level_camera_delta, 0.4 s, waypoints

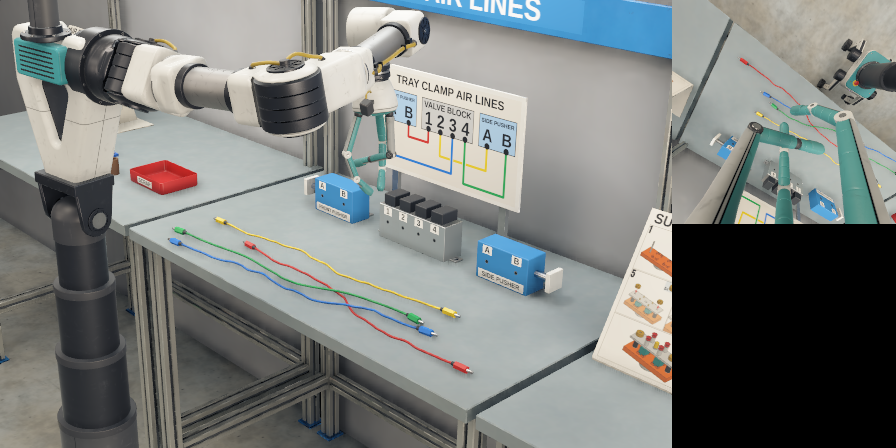R 78 673 1819, 6 100 -6, -74 8 66, 46, tips 0 53 154, 15 9 199, -15 9 199. Base. Camera 980, 0 38 93, 100 0 0

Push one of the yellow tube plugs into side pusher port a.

R601637569482503480499t500500500i500500500m500500500 B500500500
